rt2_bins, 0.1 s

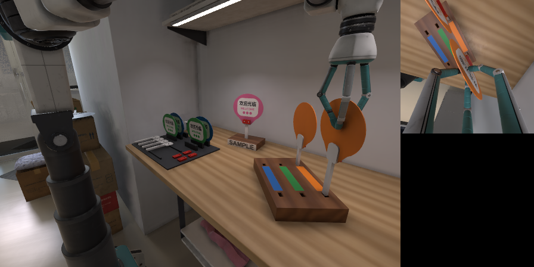R 538 -602 1074, -1 -1 -100, -23 -97 1, 0, tips 0 -3 198, 6 4 198, -4 3 199. Base. Camera -16 -716 1209, 61 73 -31, 75 -66 -4

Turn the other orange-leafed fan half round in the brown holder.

0 128 128 121 128 128 128 222 128 128 128 128 128 128 128 128 128 128 128 128
